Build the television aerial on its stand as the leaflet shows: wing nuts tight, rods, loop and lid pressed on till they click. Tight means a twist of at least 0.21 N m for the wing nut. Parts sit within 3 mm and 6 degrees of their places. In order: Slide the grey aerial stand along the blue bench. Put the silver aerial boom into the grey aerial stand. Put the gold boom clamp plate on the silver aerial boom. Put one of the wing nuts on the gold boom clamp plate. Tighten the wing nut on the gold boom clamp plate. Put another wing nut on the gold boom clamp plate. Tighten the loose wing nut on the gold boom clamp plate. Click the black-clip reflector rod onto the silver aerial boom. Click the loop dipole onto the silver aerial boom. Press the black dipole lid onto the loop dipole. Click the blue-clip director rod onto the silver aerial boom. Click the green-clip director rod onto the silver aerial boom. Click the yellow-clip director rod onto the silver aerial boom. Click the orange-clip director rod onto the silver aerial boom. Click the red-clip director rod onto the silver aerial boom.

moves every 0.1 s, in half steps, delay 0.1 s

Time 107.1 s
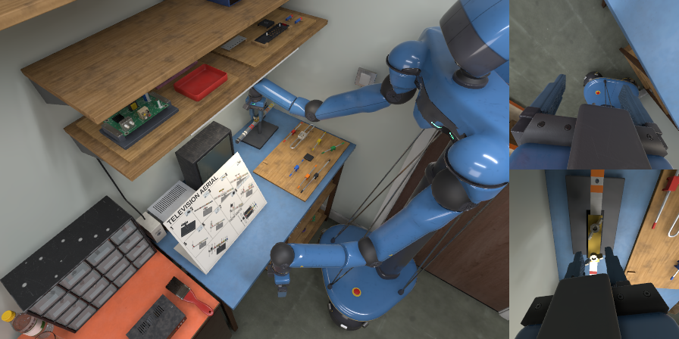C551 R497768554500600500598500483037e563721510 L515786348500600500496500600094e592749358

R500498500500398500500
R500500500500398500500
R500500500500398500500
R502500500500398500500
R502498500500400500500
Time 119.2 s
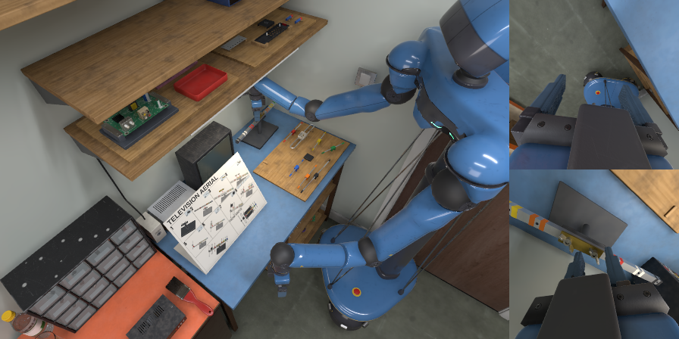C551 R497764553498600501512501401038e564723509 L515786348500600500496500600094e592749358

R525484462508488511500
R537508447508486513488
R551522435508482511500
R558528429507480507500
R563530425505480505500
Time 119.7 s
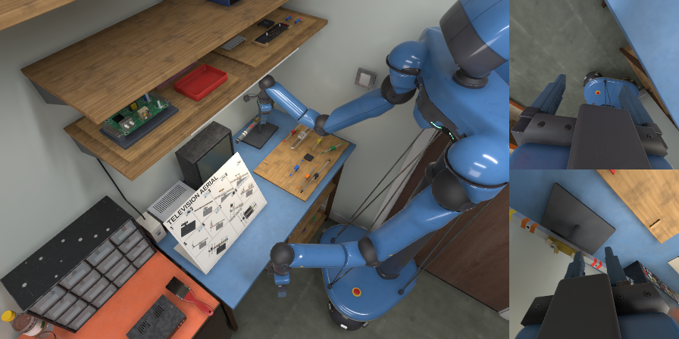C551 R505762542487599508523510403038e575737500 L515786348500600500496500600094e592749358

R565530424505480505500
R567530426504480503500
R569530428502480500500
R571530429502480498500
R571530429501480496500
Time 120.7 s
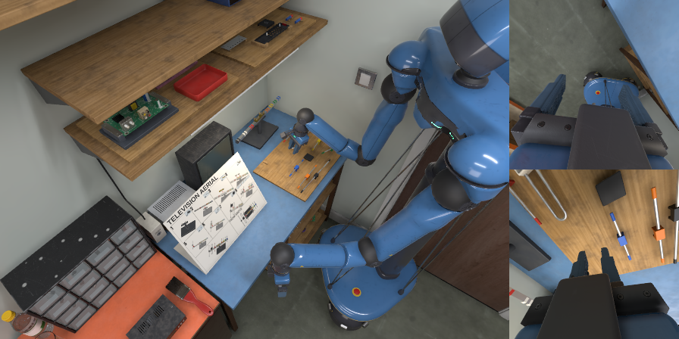C551 R544779500484599506559515421026e623756471 L515786348500600500496500600094e592749358

R570530433497482491500
R565528438495484491500
R556526446495484491500
R546522457498488489500
R536518465498490488500
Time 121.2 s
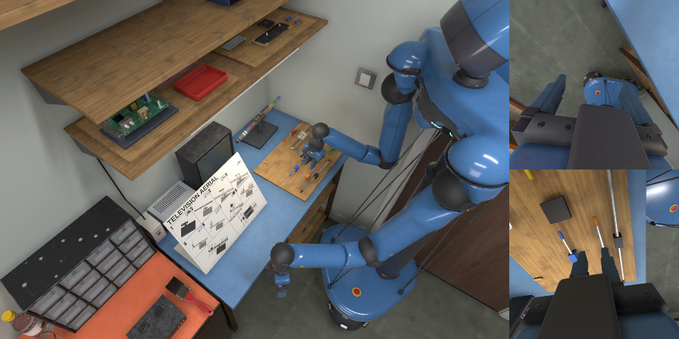C551 R561786484491600502572508431026e639755467 L516786348500600500496500600094e592749358

R525514474498492489500
R517510483497496491500
R512506490497498493500
R507504495
R502504498
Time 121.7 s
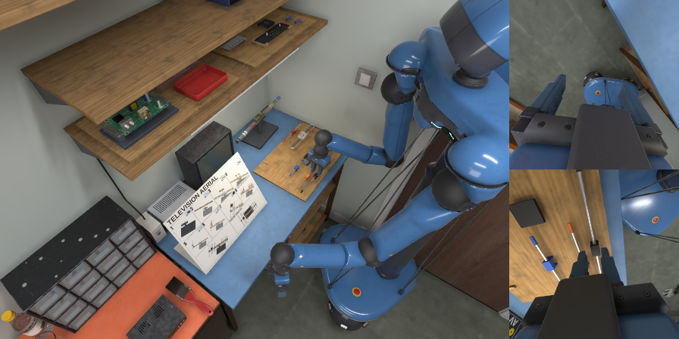C551 R567790478500600500576500435026e644754468 L515786348500600500496500600094e592749358

hold
hold
hold
R500510500500502500500
R498522500
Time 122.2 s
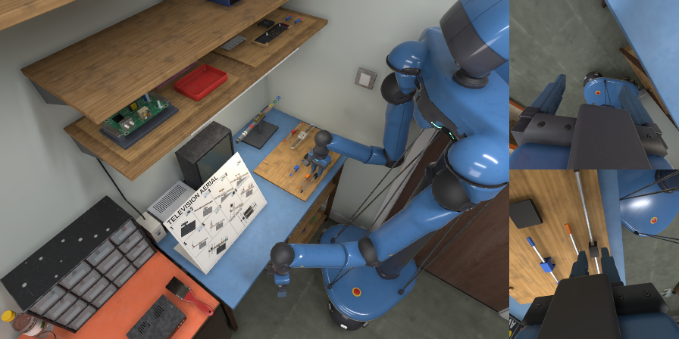C551 R567791477500600500576500435026e644754468 L515786348500600500496500600094e592749358

R500524500500502500500
R500520500
R500512500
hold
hold
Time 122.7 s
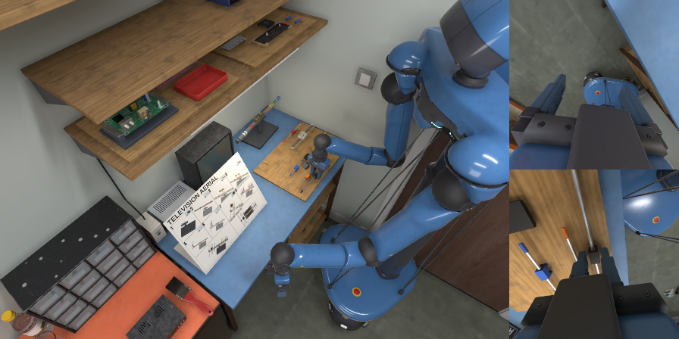C551 R567796477500600500575500434026e645754468 L515786348500600500496500600094e592749358

R500500500500500500475
hold
hold
hold
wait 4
R498482500500498502500
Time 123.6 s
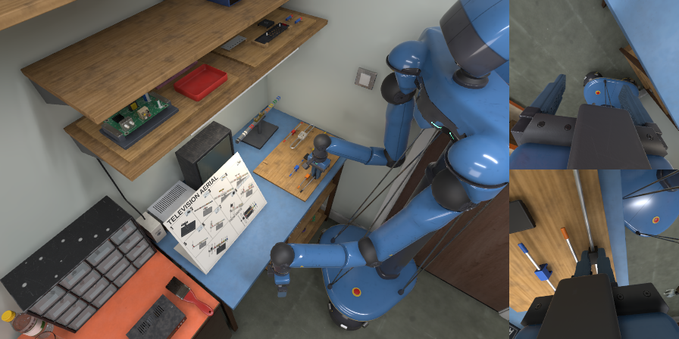C551 R567796477500600500575500434015e645754468 L515786348500600500496500600094e592749358

R496464501501494504500
R489460502501488506500
R484464501503484509500
R479464503502484511500
R475464504502482511500
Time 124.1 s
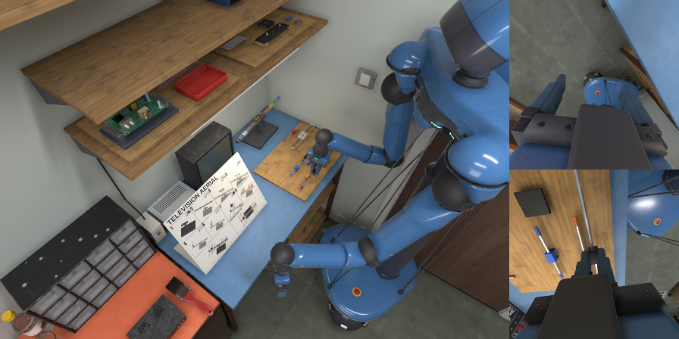C551 R565787478494600501581505442015e643754468 L515786348500600500496500600094e592749358

R454468509504474511500
R431472513505466509500
R418478515507464507500
R416482519507464507500
R419482521507464507500
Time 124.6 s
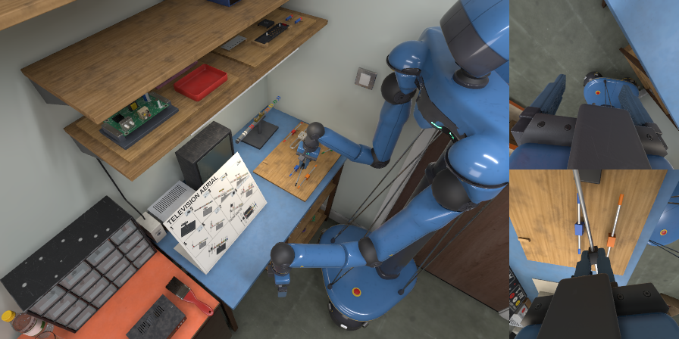C551 R546779482485599502594515471015e626756470 L515786348500600500496500600094e592749358

R421480523507464505500
R423480526508464503500
R422482528508464503500
R422482530510466502500
R424480532510466500500
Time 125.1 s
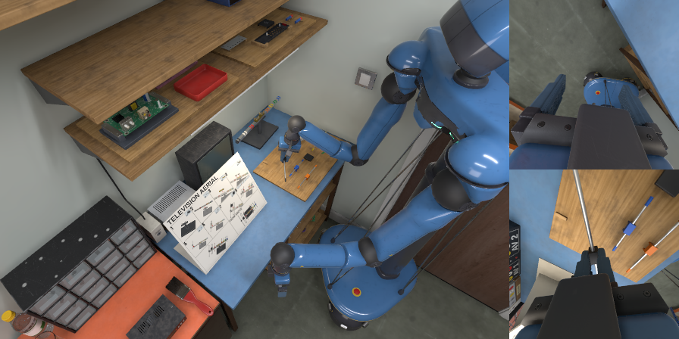C551 R524774489481598504598519506015e604754474 L515786348500600500496500600094e592749358

R426480532508464499500
R428482533507464497500
R429482535507464495500
R429480537505464493500
R429482537505464493500
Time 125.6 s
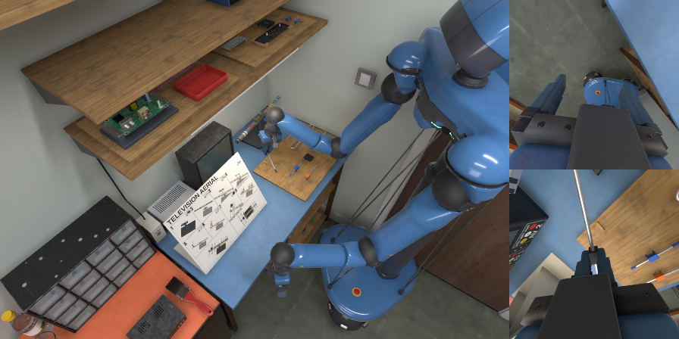C551 R506770498484599504592514537015e587749479 L515786348500600500496500600094e592749358

R431482539505464493500
R432482542503464492500
R433482540503464492500
R432482542502466490500
R437484540502466490500
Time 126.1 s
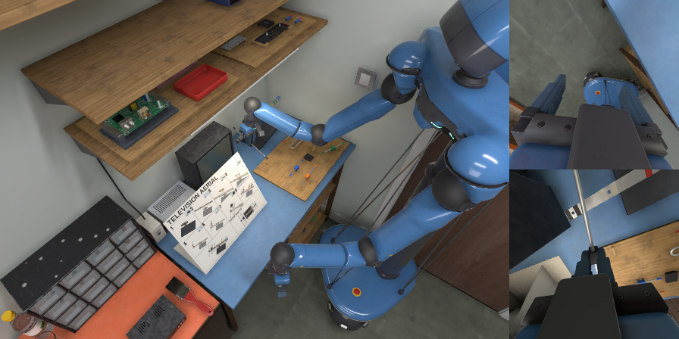C551 R486765509491600502574505567015e566735486 L515786348500600500496500600094e592749358

R446488534499470492500
R457494527499476492500
R468498521499482494500
R479500515499488496500
R489502508
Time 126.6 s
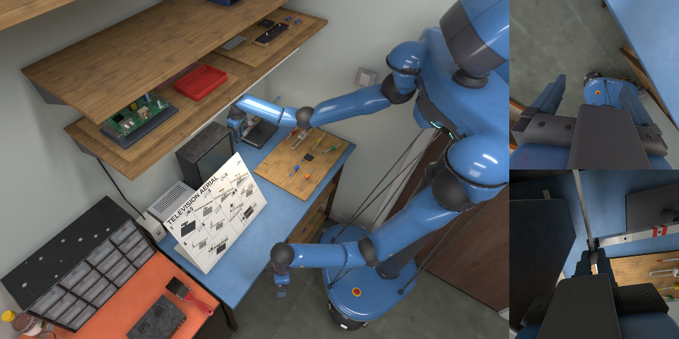C551 R473764517500600500556500583015e549714494 L515786348500600500496500600094e592749358

R495502503
R500502502
hold
hold
hold
R498506498
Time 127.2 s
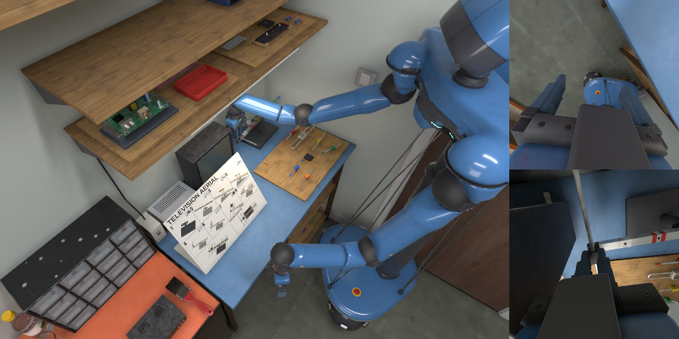C551 R473764518500600500556500583015e549713494 L515786348500600500496500600094e592749358

R498514498500498500500
R500516498
R500514500
R500514500
R500512500
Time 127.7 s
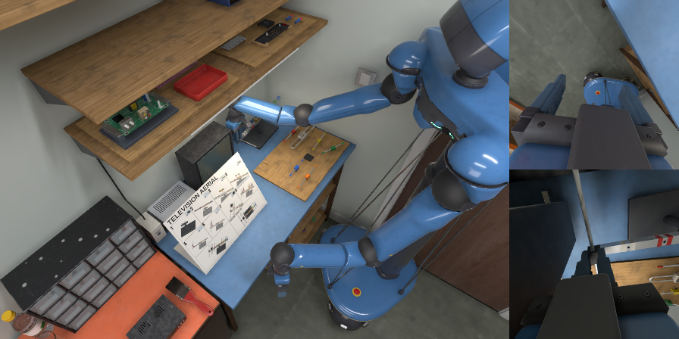C551 R472768518500600500555500583015e549713494 L515786348500600500496500600094e592749358

R500516498
R500516500
R500522500
R500526500
R500526500
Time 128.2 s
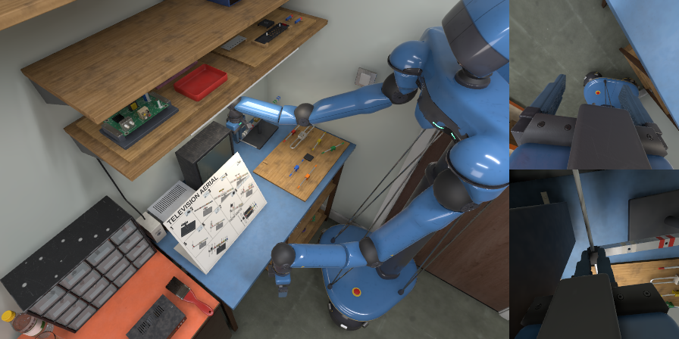C551 R472769518499600500555500583015e548712494 L516786347500600500496500600094e592749358

hold
hold
R500518498
R500508498
R500502498
R500494498
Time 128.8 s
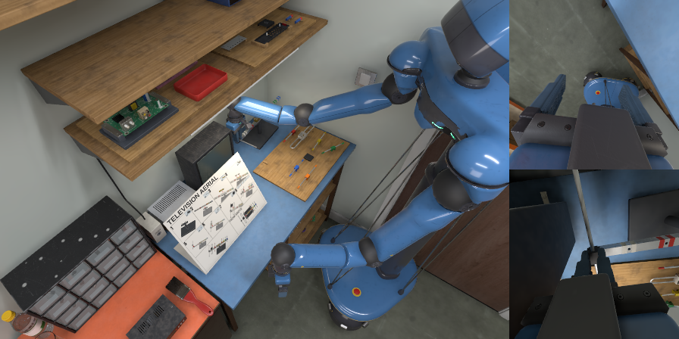C551 R472769518500600500555500583015e549713494 L516786348500600500496500600094e592749358

hold
hold
hold
R500496498
R500500498500500500511
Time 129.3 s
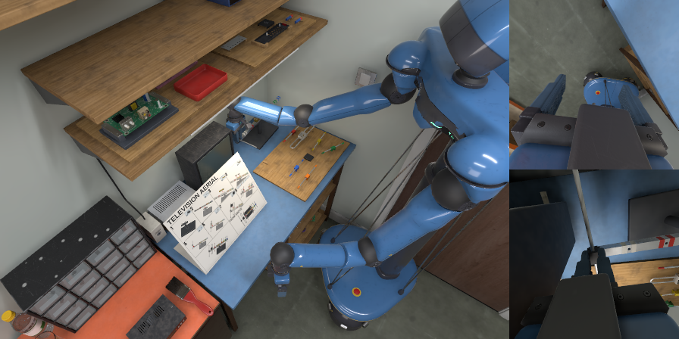C551 R472769518500600500555500583015e549713494 L515786348500600500496500600094e592749358

hold
hold
hold
hold
hold
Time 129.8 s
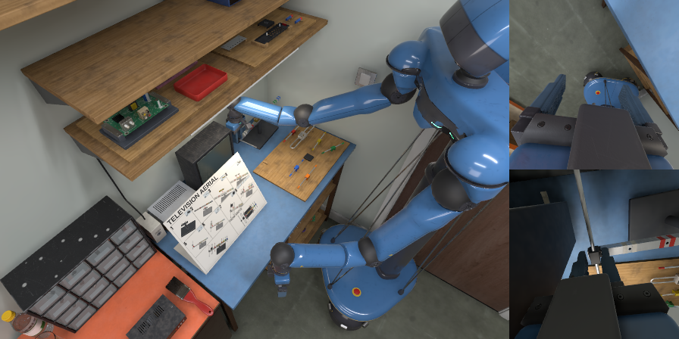C551 R472769518500600500555500583026e549713494 L515786347500600500496500600094e592749358

hold
hold
hold
R502484502500498500500
R507466505500494500500
R524456514500482500500
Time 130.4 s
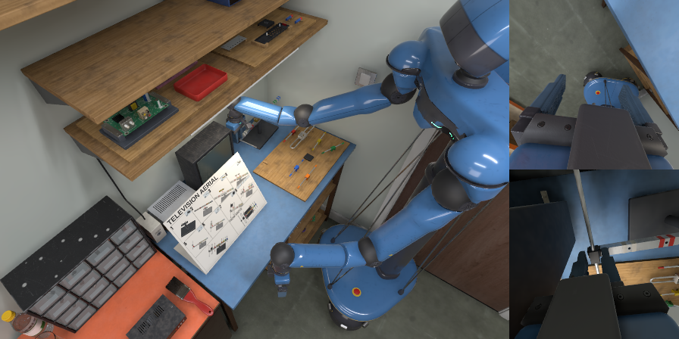C551 R473767518500600500554500584026e549714494 L515786348500600500496500600094e592749358

R544458526500470500500
R559474536500466500500
R568492542500464500500
R570508542502464502500
R568518542505464505526
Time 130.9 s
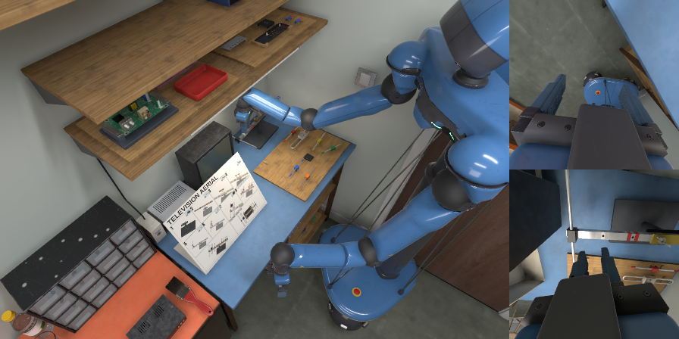C551 R487760526498600500528500596026e560726497 L515786348500600500496500600094e592749358

R568524540505464505500
R569526538505464505500
R569528536506464503500
R569530534506464503500
R569528534506464501500
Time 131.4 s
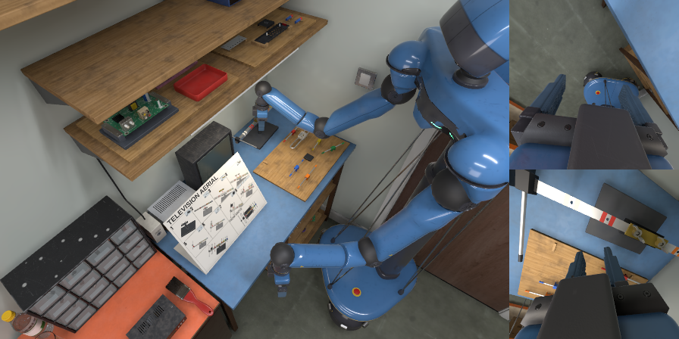C551 R506767537493600504493496600049e576739498 L515786348500600500496500600094e592749358

R570528532505464497500
R573530526503466494500
R575530525503466494500
R575528523503464496500
R574528518501464496500
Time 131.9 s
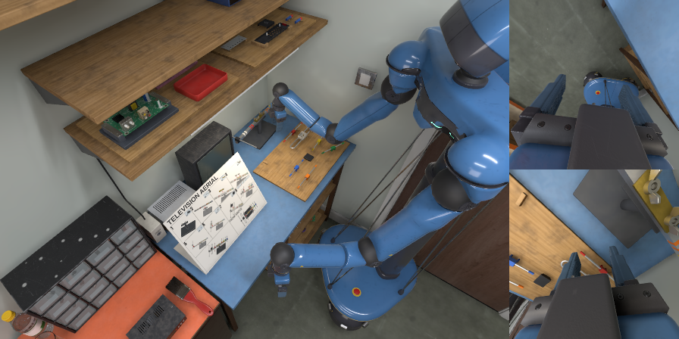C551 R526775544494600505460493591052e590746496 L515786348500600500496500600094e592749358

R575530514501464494500
R577530513501464494500
R575530510501466494500
R572530506499466494500
R561526502499470496500
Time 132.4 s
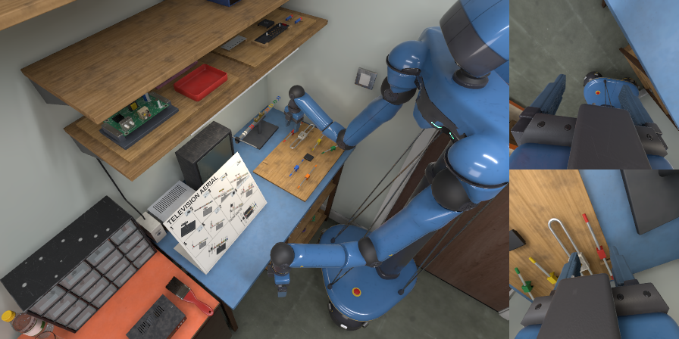C551 R545782548496600504434495575052e600751493 L515786348500600500496500600094e592749358

R549522500497478495500
R537518498497484495500
R525514498497488495500
R512510500
R506506501
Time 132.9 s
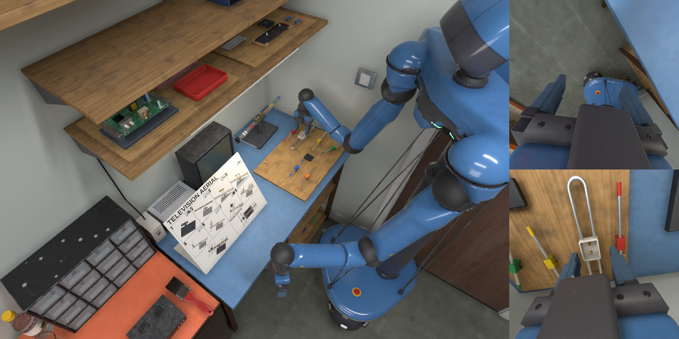C551 R557788548500600500420500560052e607753489 L515786348500600500496500600094e592749358

R502502498500500500500
hold
R500500500
hold
R500502500
R501512496500502500500
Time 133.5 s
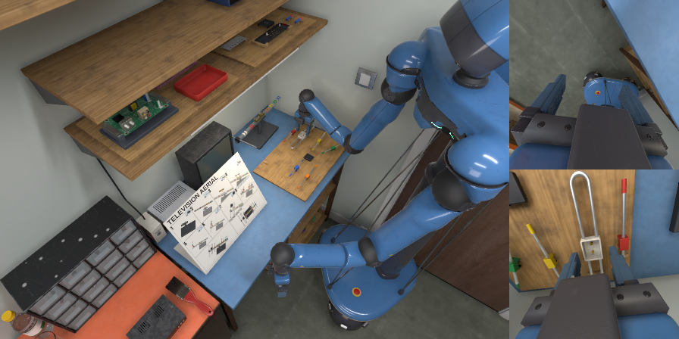C551 R558789548500600500419500559052e607753489 L515786348500600500496500600094e592749358

R501524492500506500500
R501528492
R503526496
R502514500
R500504500
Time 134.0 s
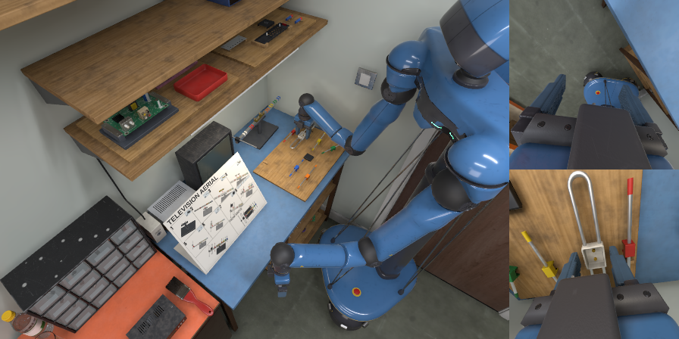C551 R558795546500600500421500561052e609754487 L515786348500600500496500600094e592749358

hold
R500500500500500500460
R500500500500500500460
R500498500500500500460
hold
R500500500500500500460
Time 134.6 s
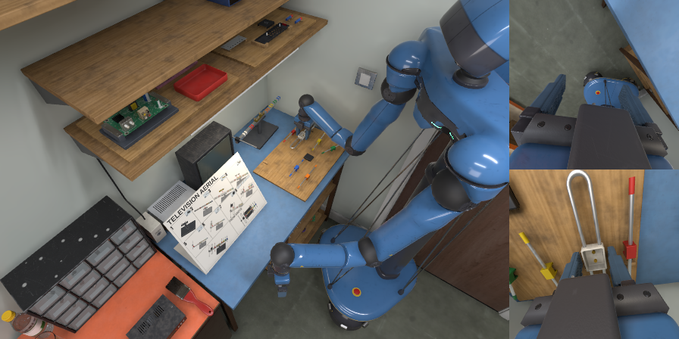C551 R558796546500600500421500561036e609754487 L515786348500600500496500600094e592749358

R502500500500500500464
hold
R500500500
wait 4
R498484500502502500500
R496468501502506502500
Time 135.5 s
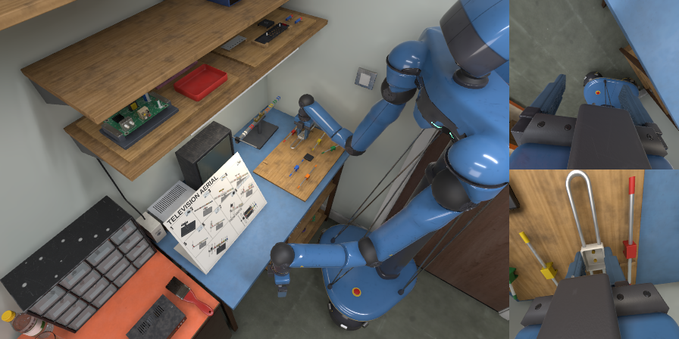C551 R558795546500600500421500561035e609754487 L515786348500600500496500600094e592749358

R492464501503510505500
R488466498505514507500
R487466496505518507500
R485464495505518507500
R469460493507524509500
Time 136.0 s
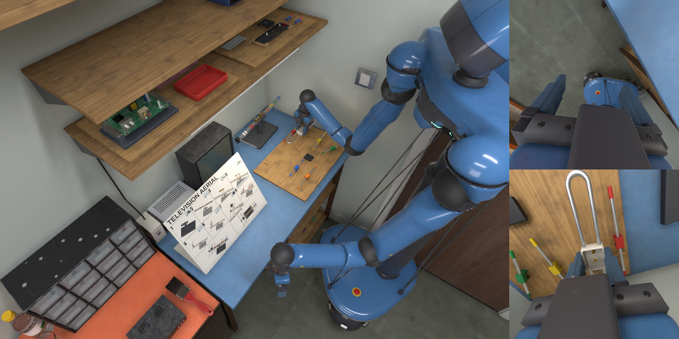C551 R555786546495600505430493571035e608754487 L515786348500600500496500600094e592749358

R451458488506532511500
R440462482502534511500
R435472479498534510500
R433478479495536507500
R433480477493534505500
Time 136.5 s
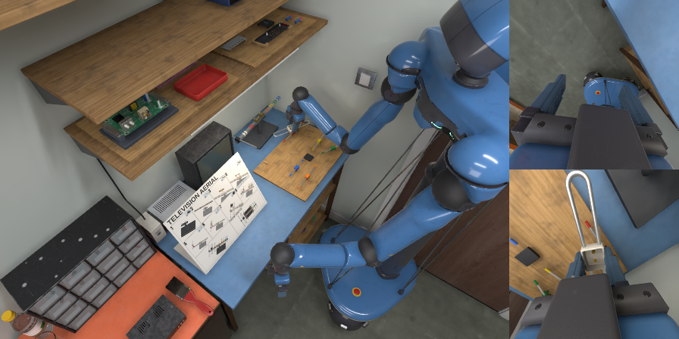C551 R540776542489599510455486588035e603752488 L515786348500600500496500600094e592749358

R433480477495534507500
R433480477495534507500
R433480479493534505500
R433480479493536503500
R432480481493536503500
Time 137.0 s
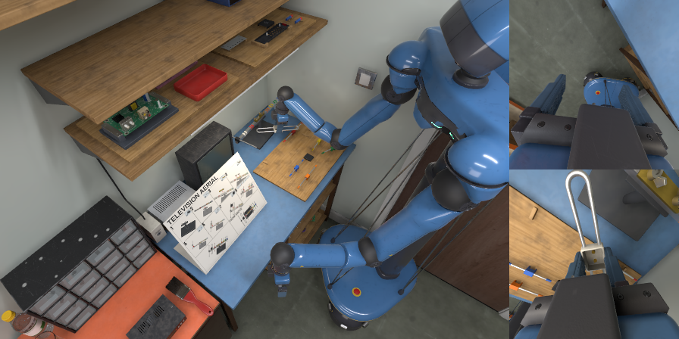C551 R520770535488599508491491599035e588747492 L515786348500600500496500600094e592749358

R432480483491534503500
R434480483492534499500
R434478485492534497500
R433478487492534497500
R433480491492536497500
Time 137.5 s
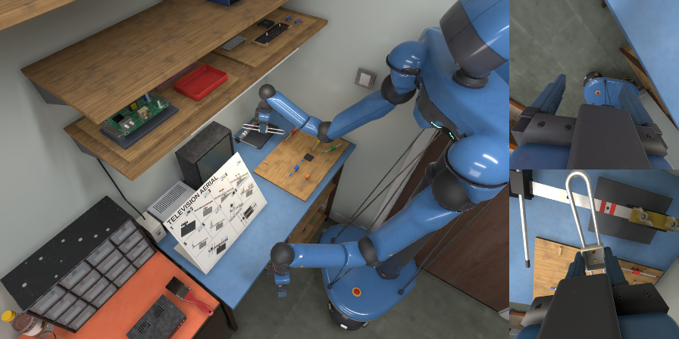C551 R503765531491599505521497598035e575739495 L515786348500600500496500600094e592749358

R432482493493534495500
R434484495495532493500
R441490498495530493500
R453496502497524495500
R467502503498516498500
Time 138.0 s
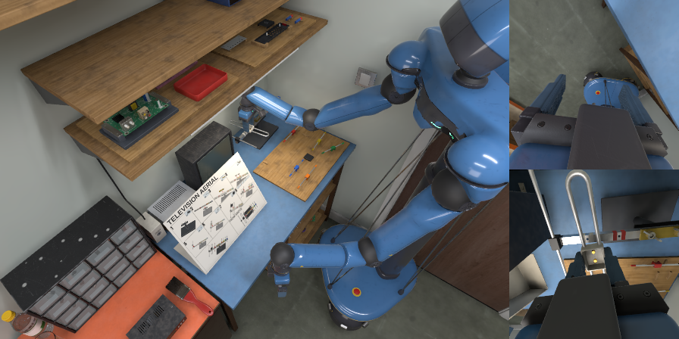C551 R484762530499600501551500586035e556721499 L515786348500600500496500600094e592749358

R480504501498510498500
R490506500
R496506501500502500500
hold
hold
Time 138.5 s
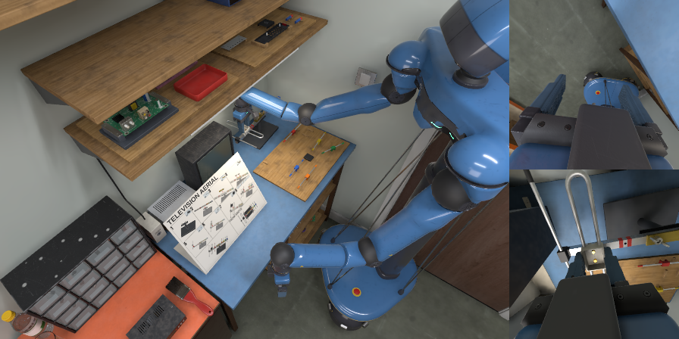C551 R481764530500600500556500583035e553717500 L515786348500600500496500600094e592749358

hold
R500508500
R500516500
R500516500
R500514500
R502514500
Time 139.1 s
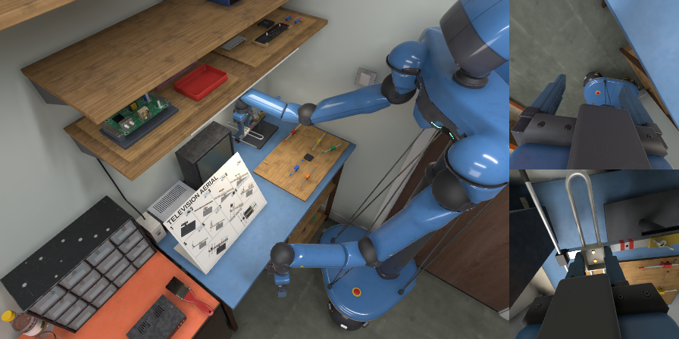C551 R481767531500600500556500583035e554717500 L515786348500600500496500600094e592749358

R502514498
R500514500
R500520500
R500524500
R500530500
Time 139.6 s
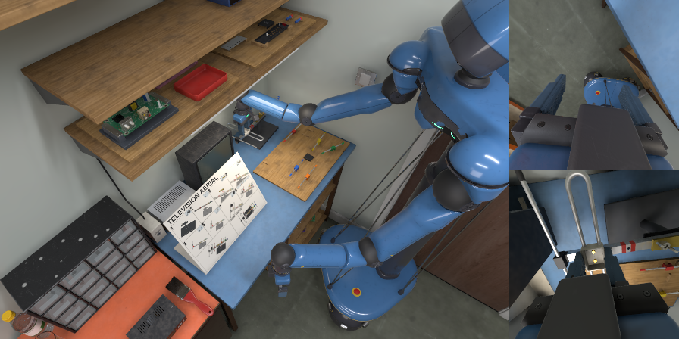C551 R481768530499600500556500583035e554717500 L516786347500600500496500600094e592749358

hold
hold
hold
R502520500
R502512500
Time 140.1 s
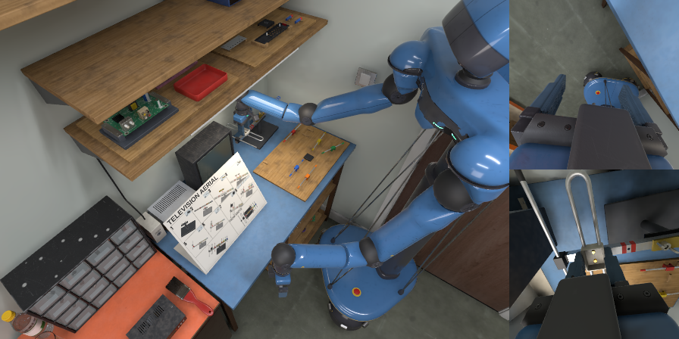C551 R481769531500600500556500583035e554717500 L516786347500600500496500600094e592749358

R502502498
R502496498
R502494498
hold
hold
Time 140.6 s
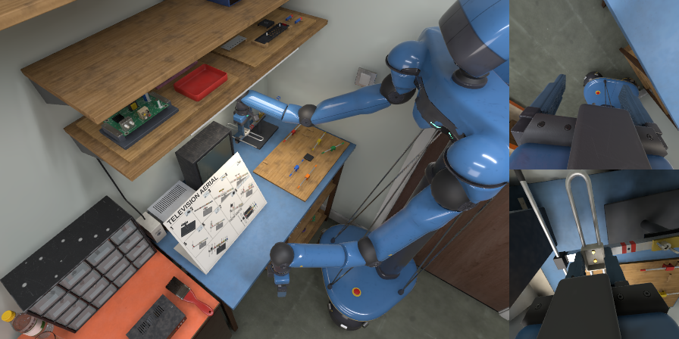C551 R481769531500600500556500583035e554718500 L515786348500600500496500600094e592749358

R500498500
R500500500500500500513
hold
hold
hold
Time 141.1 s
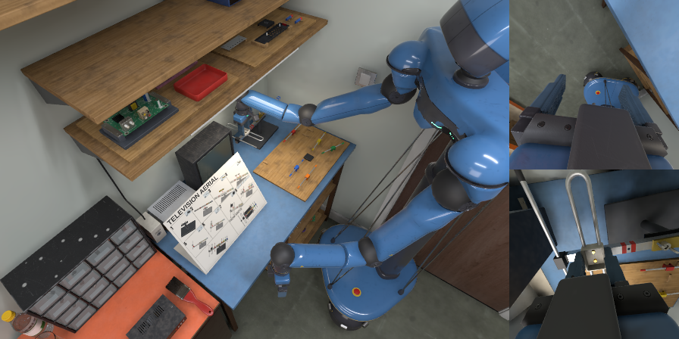C551 R481769531500600500556500583035e554718500 L515786348500600500496500600094e592749358

hold
R502500498
hold
hold
hold
R502486500502500502500
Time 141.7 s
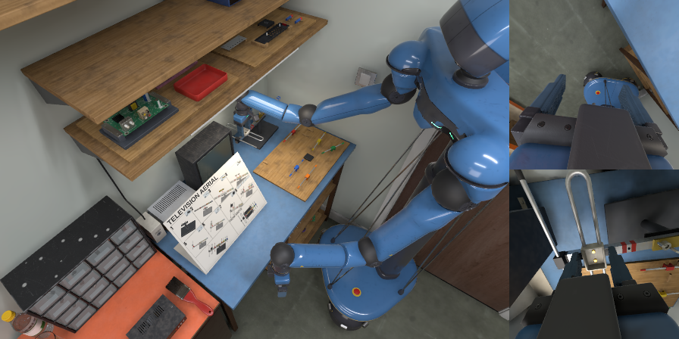C551 R481769530500600500556500583048e554718500 L515786348500600500496500600094e592749358

R507470497503500505500
R527462486504502511500
R548462478504502515500
R565476472507502517500
R578490468509502522494
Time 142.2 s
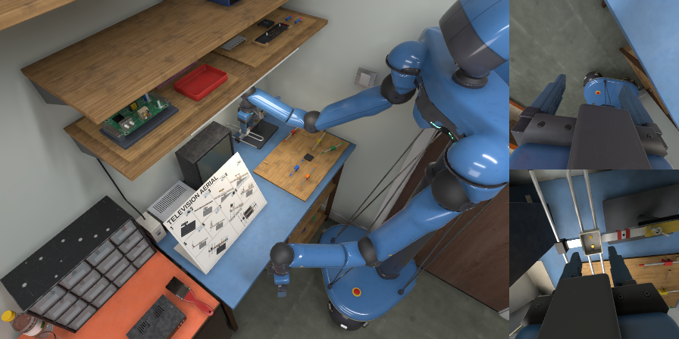C551 R488760527490599504556502583048e565732495 L515786348500600500496500600094e592749358

R586504468507502519500
R592514471504504513500
R596522473503504507500
R597526476503502505500
R597530480501502504500
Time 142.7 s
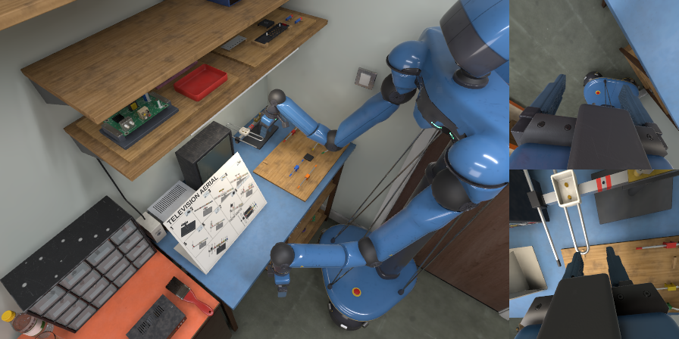C551 R512763519477597510558505581042e591750485 L515786348500600500496500600094e592749358

R596530481500504500500
R598532482501504496500
R598536482499504494500
R596540483497504491500
R594544485497502491500
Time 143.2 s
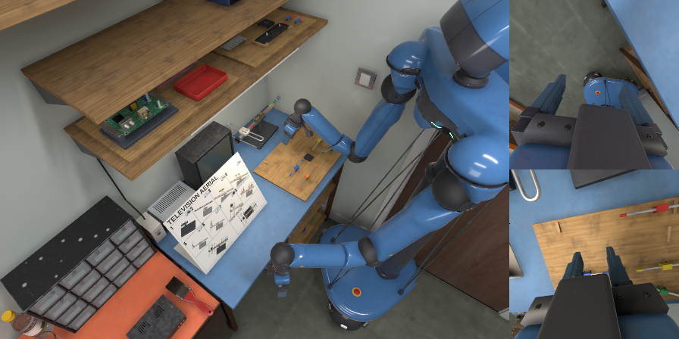C551 R537771514477597511560505580042e611755477 L515786348500600500496500600094e592749358

R585546486497502491500
R573546488496502489500
R556544491494502487500
R540542492494502487500
R525536494492502487500
